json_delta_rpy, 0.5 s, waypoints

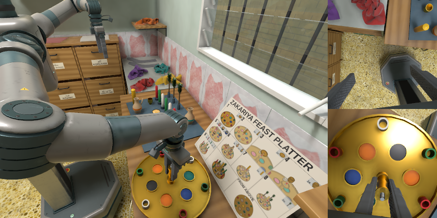R 422 -628 59, 0 0 -100, -13 99 0, 25. L 415 195 325, 0 0 -100, 0 -100 0, 128. Base. Camera 204 -938 633, 42 70 -57, 86 -51 0

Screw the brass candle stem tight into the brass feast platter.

{"right": {"position": {"x": -0.7, "y": 0.8, "z": -0.3}, "rotation": {"roll": 0.0, "pitch": 0.1, "yaw": -72.7}, "grip": 0.00}, "left": {"position": {"x": 0.0, "y": 0.2, "z": 0.0}, "rotation": {"roll": 0.0, "pitch": -0.1, "yaw": 0.0}}, "base": {"forward": 0.2, "left": 0.1, "turn_left": 0.0}}
